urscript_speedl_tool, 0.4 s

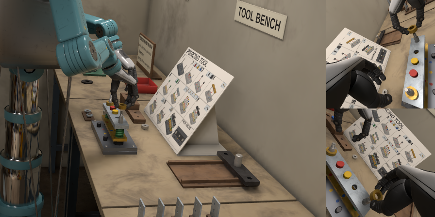R -76 528 1638, 0 100 0, 85 0 52, 23, tips 15 28 124, 24 66 125, 7 66 125. L -93 523 1844, -3 100 1, -91 -3 41, 34, tips 15 -22 124, 24 -71 125, 7 -71 126. Base. Camera 1520, 4 31 95, 99 -12 0

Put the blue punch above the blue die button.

speedl(in_tool([0.001, 0.000, 0.001, 0.00, 0.00, 0.00]), a=5) # right
rq_move(233) # right
set_thumb([0.000, 0.000, 0.000]) # right
set_index([0.000, 0.000, 0.000]) # right
set_middle([0.000, 0.000, 0.000]) # right
speedl(in_tool([-0.222, 0.076, 0.034, 0.02, 0.01, -0.17]), a=5) # left
rq_move(165) # left
set_thumb([0.000, 0.000, 0.000]) # left
set_index([0.000, 0.000, 0.000]) # left
set_middle([0.000, 0.000, 0.000]) # left
set_base([0.000, 0.000, 0.000])
